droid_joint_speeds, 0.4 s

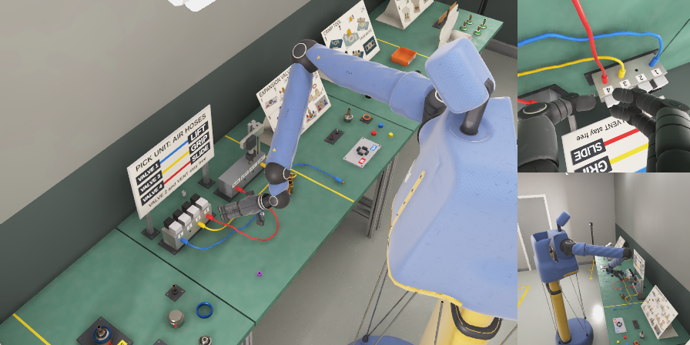R joints 84 36 -131 115 -26 -74 91, 759 -200 112, 79 -12 -60, 42 81 39, 23, tips 0 -24 158, 15 22 160, -15 22 160. Torso joints 909. Camera 312 1094 1699, 17 -68 -71, -97 -24 0

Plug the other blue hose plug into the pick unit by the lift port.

[0.38, -0.03, -0.68, 0.17, 1.05, 0.24, -0.72, 0.84, 0.000, 0.000, 0.000, 0.000, 0.000, 0.000, 0.000, 0.000, 0.000, -0.016]
